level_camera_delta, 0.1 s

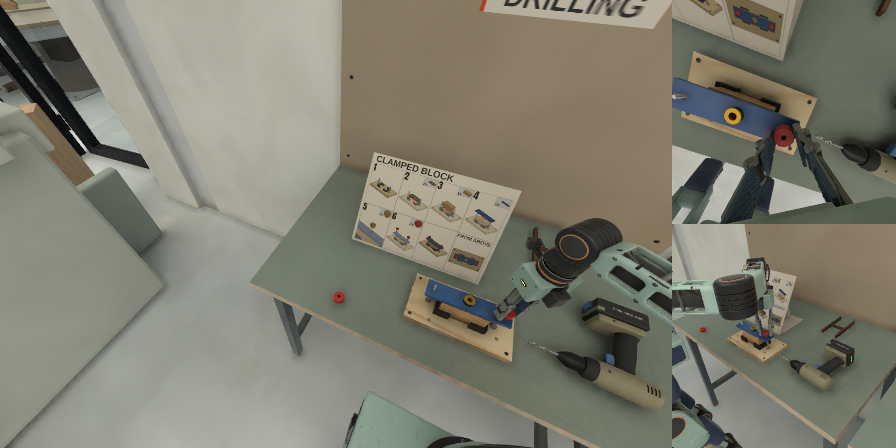R 426 657 295, 0 100 1, 98 0 17, 32. Base. Head 26 49. Camera 772, 0 75 66, 100 0 0

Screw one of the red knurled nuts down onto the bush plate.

R501500500500534500489 B500500500
